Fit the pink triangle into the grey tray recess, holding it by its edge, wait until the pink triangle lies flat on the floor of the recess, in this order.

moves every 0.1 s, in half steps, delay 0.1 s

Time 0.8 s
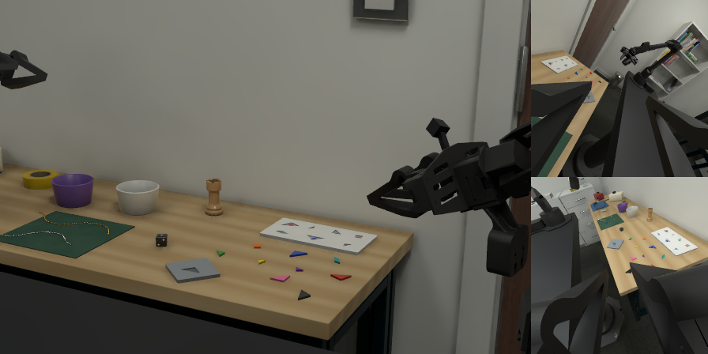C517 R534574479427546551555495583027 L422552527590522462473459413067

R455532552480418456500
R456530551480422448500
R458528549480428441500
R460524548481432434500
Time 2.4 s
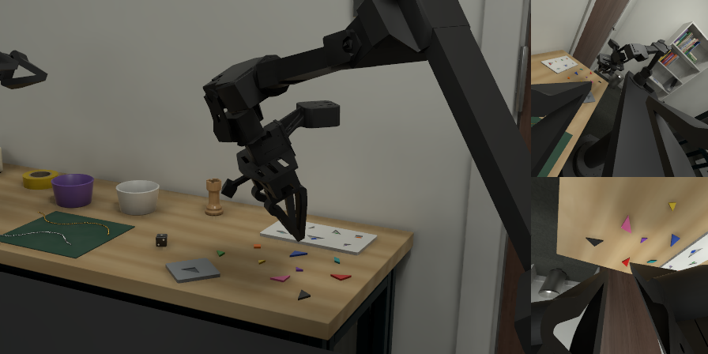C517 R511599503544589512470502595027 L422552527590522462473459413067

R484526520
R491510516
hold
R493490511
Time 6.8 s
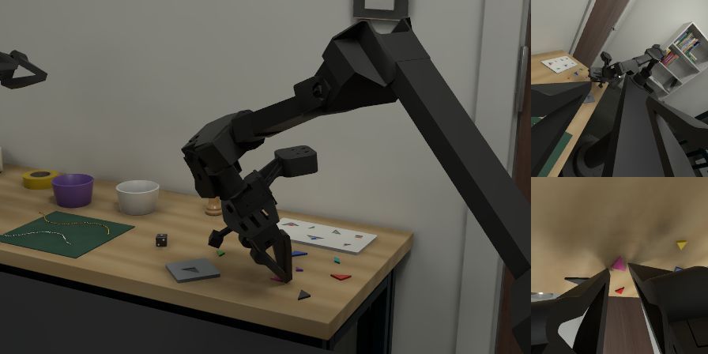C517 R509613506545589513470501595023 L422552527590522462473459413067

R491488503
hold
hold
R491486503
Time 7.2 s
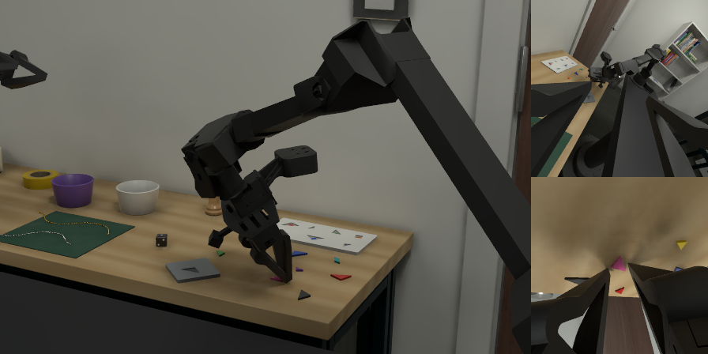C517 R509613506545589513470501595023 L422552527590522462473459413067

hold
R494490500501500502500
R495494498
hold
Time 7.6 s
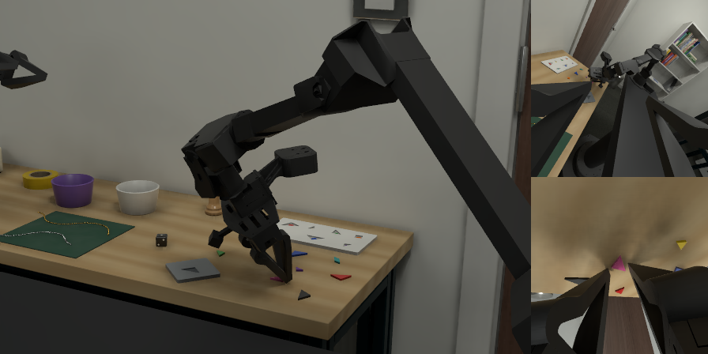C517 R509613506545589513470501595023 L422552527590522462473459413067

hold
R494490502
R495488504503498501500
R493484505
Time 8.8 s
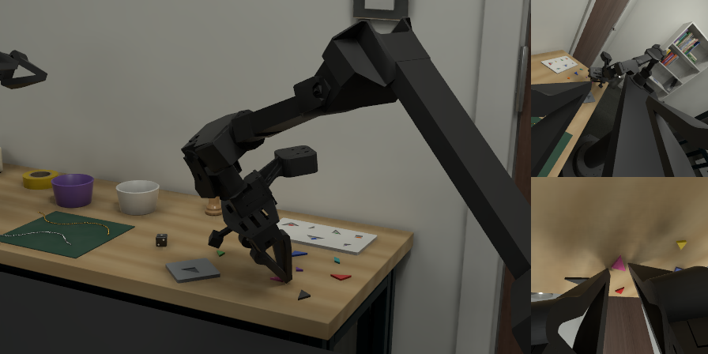C517 R509613506545589513470501595023 L422552527590522462473459413067

hold
R492490501501500502500
R493494498
R493496498
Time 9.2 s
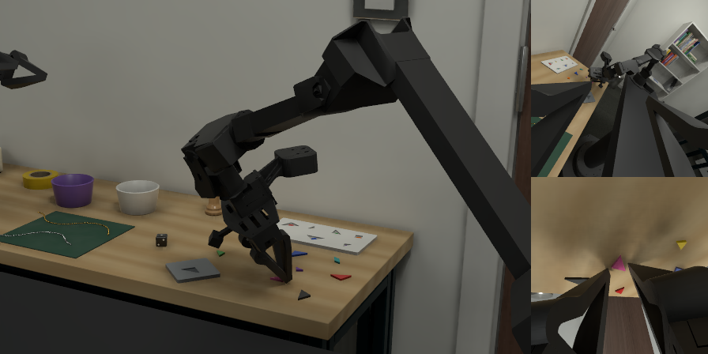C517 R509613506545589513470501595023 L422552527590522462473459413067

hold
hold
R491490503503498503500
R486484509505498502500
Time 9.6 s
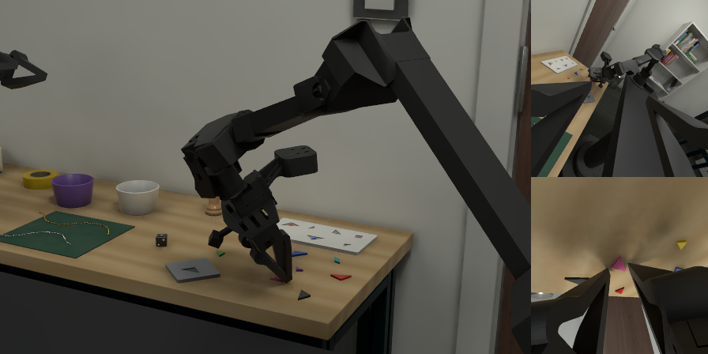C517 R509613506545589513470501595023 L422552527590522462473459413067

R486482509
hold
hold
hold
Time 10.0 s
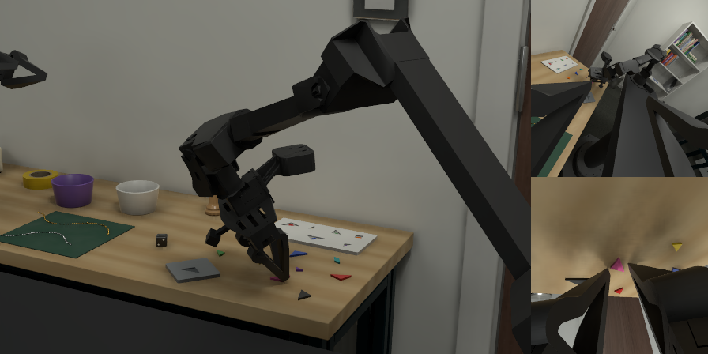C517 R508613507544589514469501595023 L422552527590522462473459413067

R501492502502500499500
R505498496499500498500
R507500495
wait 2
R501492502501500502496
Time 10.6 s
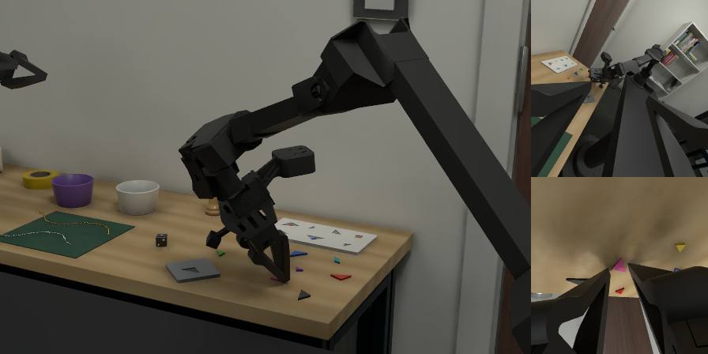C517 R509613506545588514469501595022 L422552527590522462473459413067

R499488503503500501493
R499486503
hold
hold
R499486504503500503495
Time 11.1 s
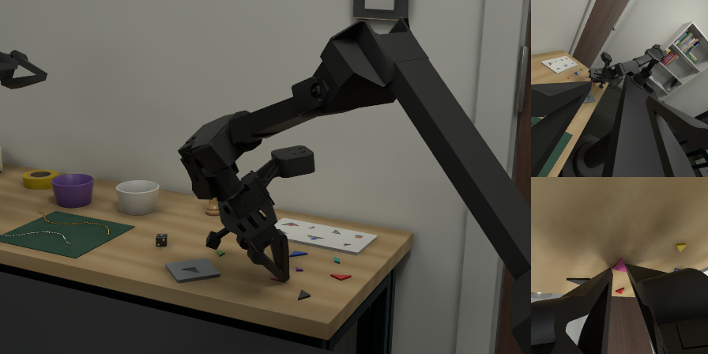C517 R509613506545588513469502595017 L422552527590522462473459413067

hold
R499486504503500503497
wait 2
R496470506506500504500
R493456509508496506500
R491444510508482506500
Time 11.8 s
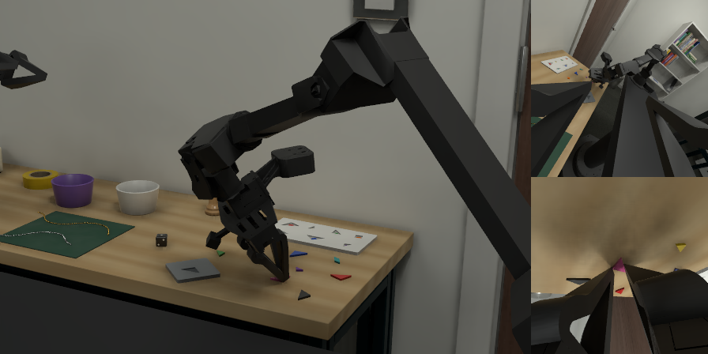C517 R509613506545588514468501595013 L422552527590522462473459413067

R489436512509464507500
R483426517510440509500
R478420521510422511500
R474422522510412511500
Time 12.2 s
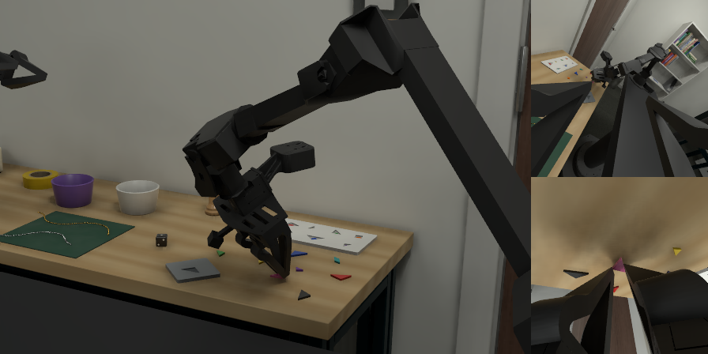C517 R508611507539589524445502584013 L422552527590522462473459413067

R472424523508408512500
R467428522508406510500
R466430523506406511500
R460432520506408511500
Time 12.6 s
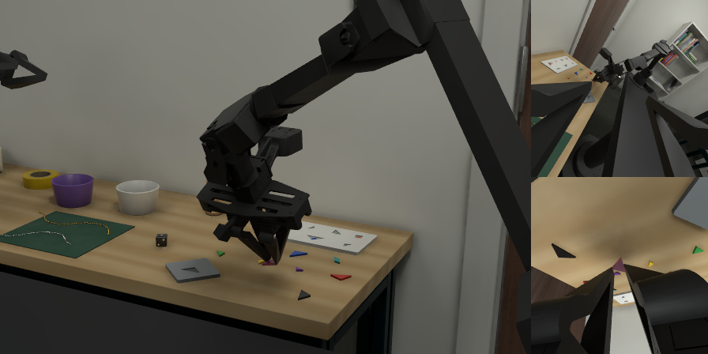C517 R504607508520591537411501545013 L422552527590522462473459413067

R456438520503408509500
R453454523503408508500
R451470523500408506500
R449472524498410507500
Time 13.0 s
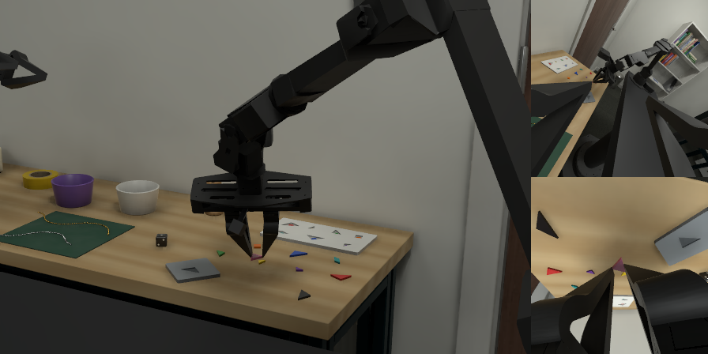C517 R498606510498593538400501494013 L422552527590522462473459413067

R447470525498410507500
R444474522496410506500
R445480517494410502500
R443484513494410502500
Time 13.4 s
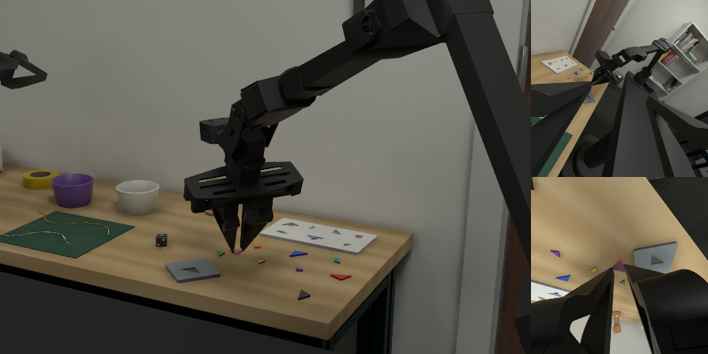C517 R490603512480594529416499445013 L422552527590522462473459413067

R441486512496410499500
R442490510496418501500
R443492507496430501500
R451498506498450501500
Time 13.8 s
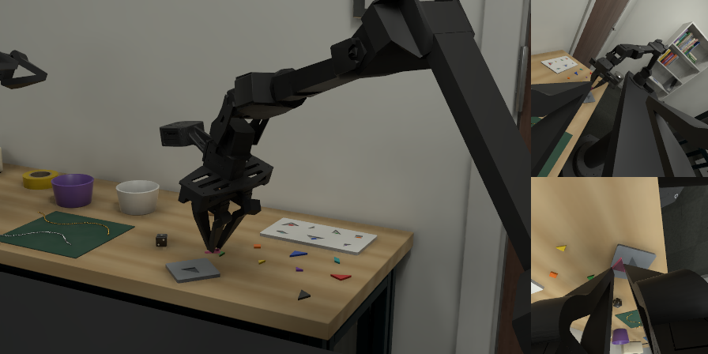C517 R482604513471595514451498413013 L422552527590522462473459413067

R460500506500468500500
R472498504501482502500
hold
R489486506
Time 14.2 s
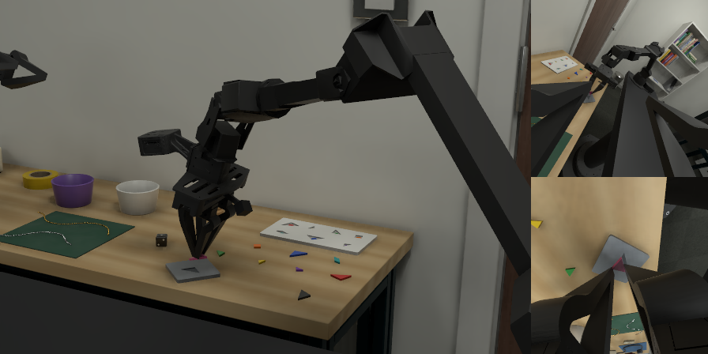C517 R478606513470595508463496407013 L422552527590522462473459413067

hold
hold
R493488509505498502496
R491492512507498502509
R489496512
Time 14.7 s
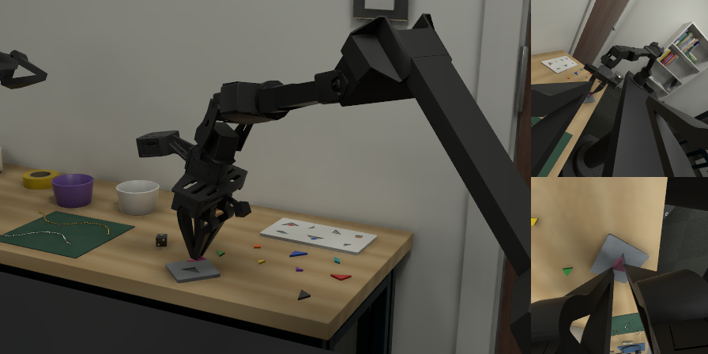C517 R477607513470595508464496407013 L422552527590522462473459413067

R488496513507500502500
R489500506504500501509
R492502501
R491494503
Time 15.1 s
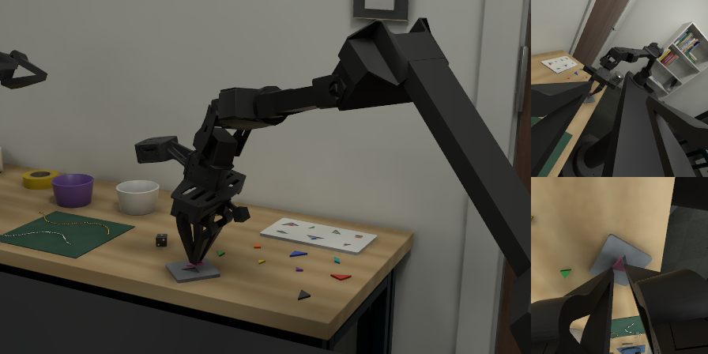C517 R477609513471595508464497407014 L422552527590522462473459413067

R488488508505500502500
R486486507
R482482508
R479480507
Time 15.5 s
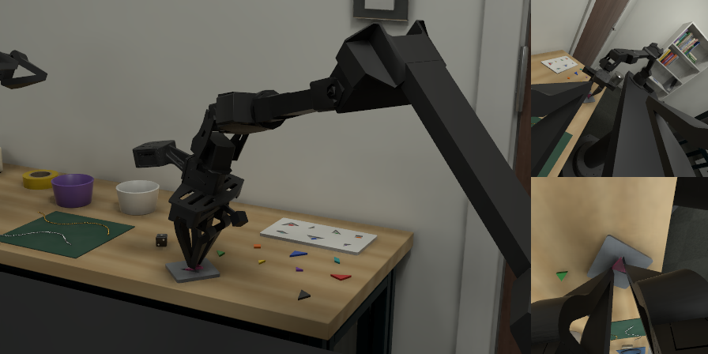C517 R476610513471595509464498407014 L422552527590522462473459413067

R480480505
R485482505503500501500
hold
hold
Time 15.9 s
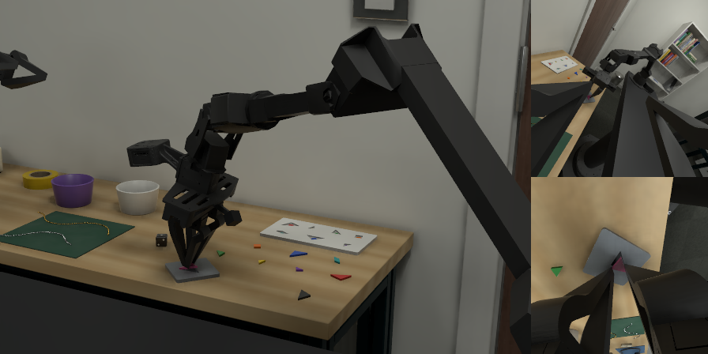C517 R474609513471595509464498407014 L422552527590522462473459413067

hold
R497490503503502501500
R499494503
R501500502502504499500
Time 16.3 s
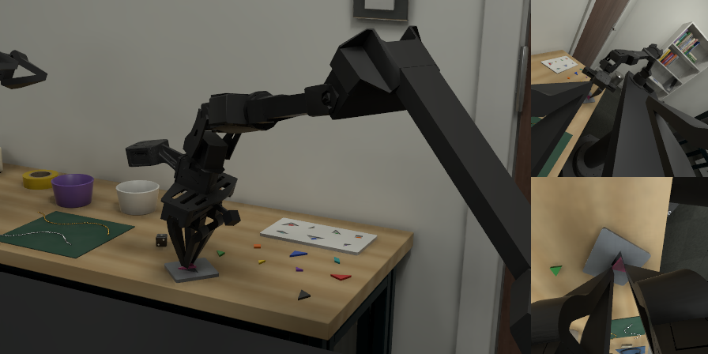C517 R474610513471595509463498407014 L422552527590522462473459413067

R501500502
R499498503502502499509
hold
hold
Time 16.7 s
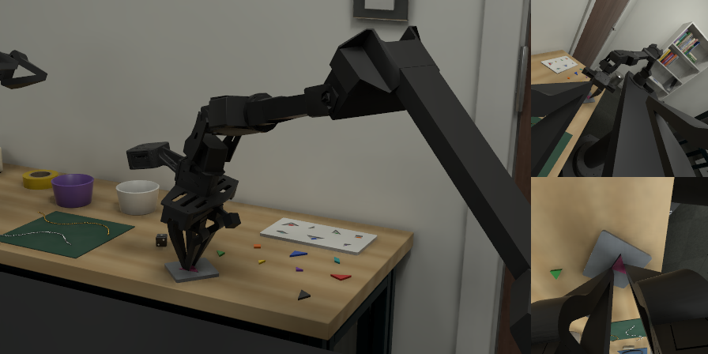C517 R475611513472596509462498407014 L422552527590522462473459413067

hold
hold
R499496503501500502510
R499496503501500502505
R496480506503500503500
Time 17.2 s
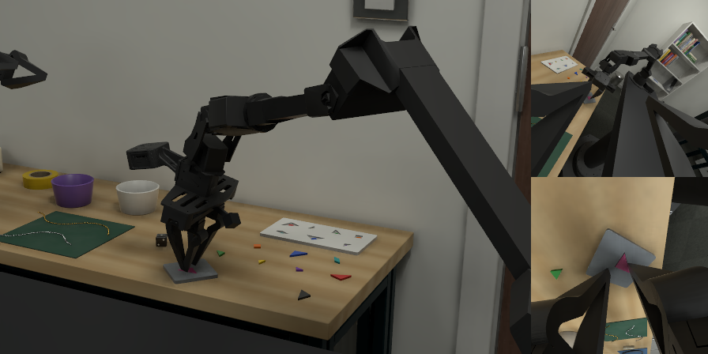C517 R475611513472596509462498407024 L422552527590522462473459413067

R491452512508500504500
R489426512510500505500
R489404512513500506500
R494386506511500507512
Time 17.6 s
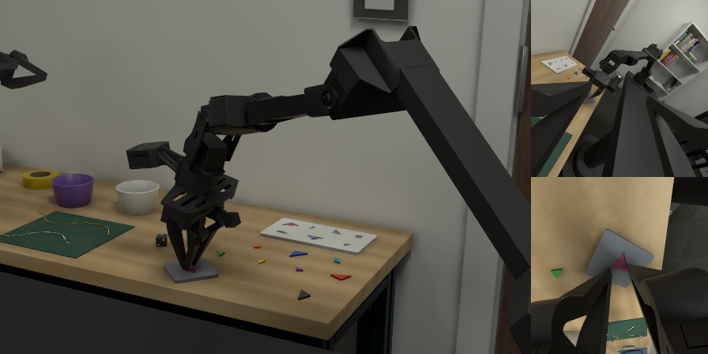C517 R475610513472596509462498407019 L422552527590522462473459413067

R504368501511500507500
R516360490510500505513
R525362481
R530372477508500506511
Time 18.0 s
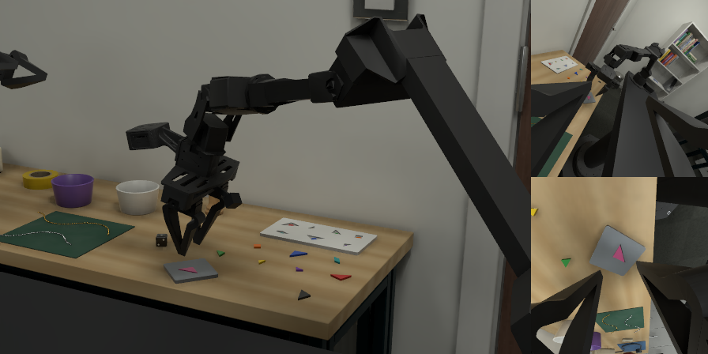C517 R476600512473596509463498407043 L422552527590522462473459413067

R532382476
R528396477511500507512
R523412481
R512424487
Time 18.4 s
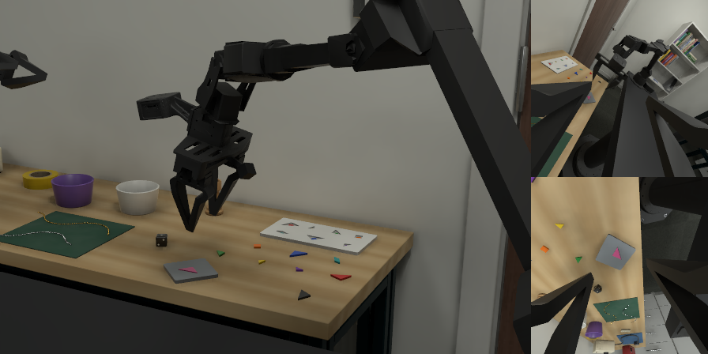C517 R481591507473596509463498407066 L422552527590522462473459413067

R507434495509500507500
hold
hold
hold
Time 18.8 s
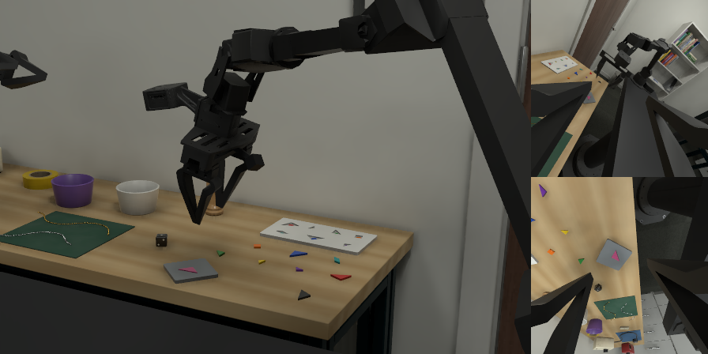C517 R482589506472596510463498407066 L422552527590522462473459413067

R498446505
hold
hold
hold
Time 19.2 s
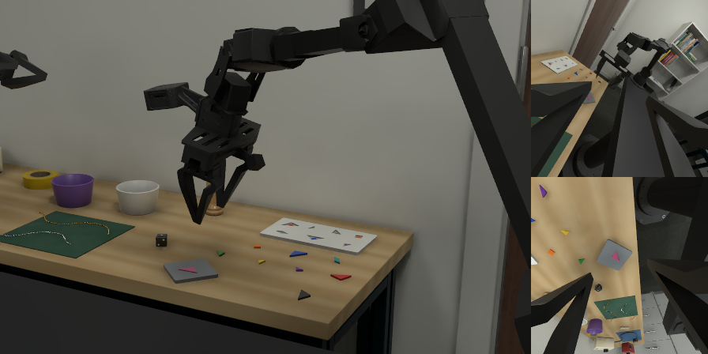C517 R482589506472596510463498407066 L422552527590522462473459413067

hold
hold
hold
hold
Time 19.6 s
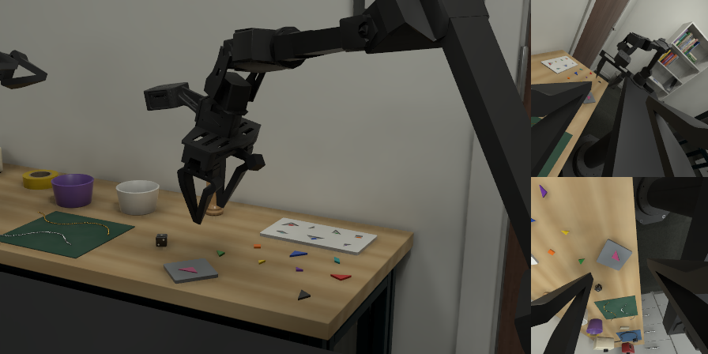C517 R482589506472596510463498407066 L422552527590522462473459413067

done
